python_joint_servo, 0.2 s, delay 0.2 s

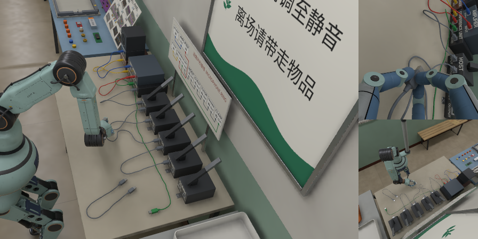R joints 23 35 130 -92 -61 68, 395 46 77, 36 76 -53, 89 -12 43, 7, tips 0 -15 145, 3 2 141, -13 8 146. Torso joints 258. Base. Camera 129 -1200 1358, 34 64 -69, 93 -35 13
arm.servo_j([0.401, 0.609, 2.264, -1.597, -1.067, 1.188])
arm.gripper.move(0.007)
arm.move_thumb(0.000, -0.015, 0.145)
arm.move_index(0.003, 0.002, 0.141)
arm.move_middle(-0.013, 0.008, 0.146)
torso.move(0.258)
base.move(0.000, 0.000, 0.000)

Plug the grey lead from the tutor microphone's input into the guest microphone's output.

arm.servo_j([0.287, 0.592, 2.390, -0.920, -1.044, 1.088])
arm.gripper.move(0.000)
arm.move_thumb(0.000, -0.003, 0.139)
arm.move_index(-0.001, 0.000, 0.138)
arm.move_middle(0.000, -0.007, 0.135)
